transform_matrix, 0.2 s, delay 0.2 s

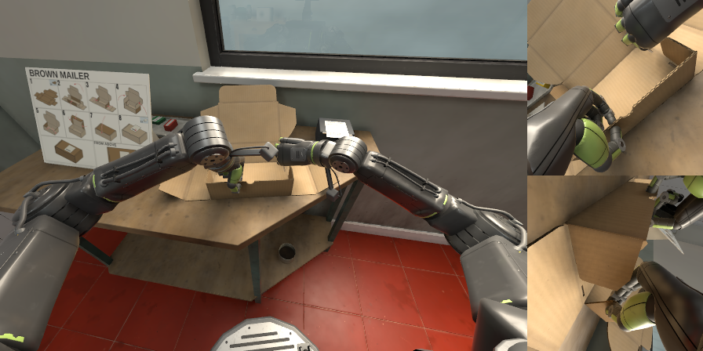R 573 -121 56, 86 -2 -51, 1 100 -2, 0, tips 15 39 123, 19 51 124, 7 51 125, -13 50 122, -27 49 109. L 451 30 47, -10 1 -100, -98 17 10, 0, tips 19 -39 105, 19 -53 104, 7 -45 63, -10 -43 56, -22 -42 51. Base. Head -5 44. Camera 102 -8 422, 72 -7 -69, -9 -100 0
right matrix: -0.509 0.010 0.861 0.573 -0.011 1.000 -0.018 -0.121 -0.861 -0.019 -0.509 0.056; gripper: 0.000; thumb: 0.015 0.039 0.123; index: 0.019 0.051 0.124; middle: 0.007 0.051 0.125; ring: -0.013 0.050 0.122; little: -0.027 0.049 0.109
left matrix: -0.166 -0.982 -0.095 0.451 -0.986 0.165 0.012 0.030 0.004 0.096 -0.995 0.047; gripper: 0.000; thumb: 0.019 -0.039 0.105; index: 0.019 -0.053 0.104; middle: 0.007 -0.045 0.063; ring: -0.010 -0.043 0.056; little: -0.022 -0.042 0.051
base: 0.000 0.000 0.000
head: -0.092 0.764

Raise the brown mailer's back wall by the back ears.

right matrix: -0.517 0.014 0.856 0.558 -0.008 1.000 -0.021 -0.120 -0.856 -0.018 -0.516 0.037; thumb: 0.021 0.076 0.103; index: 0.019 0.035 0.116; middle: 0.005 0.037 0.118; ring: -0.011 0.044 0.118; little: -0.028 0.050 0.109
left matrix: -0.173 -0.979 -0.106 0.450 -0.985 0.171 0.020 0.031 -0.001 0.108 -0.994 0.040; thumb: 0.020 -0.058 0.090; index: 0.023 -0.039 0.096; ring: -0.011 -0.043 0.056; little: -0.022 -0.042 0.050
